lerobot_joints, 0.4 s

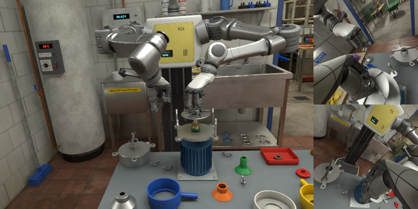R joints 85 26 -73 58 123 -102 -108, 654 -54 302, 0 -1 -100, -94 34 0, 1, tips 18 39 122, 19 64 123, 7 48 71, -11 45 62. L joints 66 57 -76 124 50 -53 47, 595 85 277, 0 0 -100, -71 70 0, 19, tips 15 -27 134, 25 -63 137, 7 -61 135, -11 -47 60. Torso joints 822. Base. Camera 1456 42 602, -94 -12 -32, -10 99 -7
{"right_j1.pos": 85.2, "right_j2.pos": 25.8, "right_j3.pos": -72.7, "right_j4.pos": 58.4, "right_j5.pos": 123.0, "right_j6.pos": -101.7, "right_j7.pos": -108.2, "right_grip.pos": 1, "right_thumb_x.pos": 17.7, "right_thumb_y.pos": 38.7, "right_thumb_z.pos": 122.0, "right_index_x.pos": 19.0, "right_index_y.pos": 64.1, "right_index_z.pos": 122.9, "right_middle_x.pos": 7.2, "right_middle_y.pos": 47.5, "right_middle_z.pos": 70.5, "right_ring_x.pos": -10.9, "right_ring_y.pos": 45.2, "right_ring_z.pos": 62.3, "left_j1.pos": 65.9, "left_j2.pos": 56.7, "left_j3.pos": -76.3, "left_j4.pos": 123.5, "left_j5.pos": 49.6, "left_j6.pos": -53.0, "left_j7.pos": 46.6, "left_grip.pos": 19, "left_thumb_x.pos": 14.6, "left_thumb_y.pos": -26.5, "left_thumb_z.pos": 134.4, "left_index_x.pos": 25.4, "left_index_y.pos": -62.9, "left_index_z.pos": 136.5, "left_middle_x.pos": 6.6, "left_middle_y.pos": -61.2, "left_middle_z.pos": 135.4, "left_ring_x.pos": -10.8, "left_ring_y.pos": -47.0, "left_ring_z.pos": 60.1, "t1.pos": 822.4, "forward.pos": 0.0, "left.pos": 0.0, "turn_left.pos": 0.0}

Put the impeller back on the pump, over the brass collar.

{"right_j1.pos": 85.2, "right_j2.pos": 25.9, "right_j3.pos": -72.7, "right_j4.pos": 58.5, "right_j5.pos": 123.0, "right_j6.pos": -101.6, "right_j7.pos": -108.1, "right_grip.pos": 0, "right_thumb_x.pos": 15.8, "right_thumb_y.pos": 42.8, "right_thumb_z.pos": 120.9, "right_index_x.pos": 19.5, "right_index_y.pos": 60.1, "right_index_z.pos": 121.4, "right_middle_x.pos": 7.2, "right_middle_y.pos": 47.5, "right_middle_z.pos": 70.6, "right_ring_x.pos": -10.9, "right_ring_y.pos": 45.2, "right_ring_z.pos": 62.4, "left_j1.pos": 65.4, "left_j2.pos": 55.9, "left_j3.pos": -76.7, "left_j4.pos": 121.7, "left_j5.pos": 50.0, "left_j6.pos": -51.8, "left_j7.pos": 45.2, "left_grip.pos": 4, "left_thumb_x.pos": 19.6, "left_thumb_y.pos": -54.6, "left_thumb_z.pos": 125.4, "left_index_x.pos": 22.1, "left_index_y.pos": -45.1, "left_index_z.pos": 129.4, "left_middle_x.pos": 6.0, "left_middle_y.pos": -50.3, "left_middle_z.pos": 130.2, "left_ring_x.pos": -10.8, "left_ring_y.pos": -47.0, "left_ring_z.pos": 60.1, "t1.pos": 822.5, "forward.pos": 0.1, "left.pos": 0.1, "turn_left.pos": 0.0}
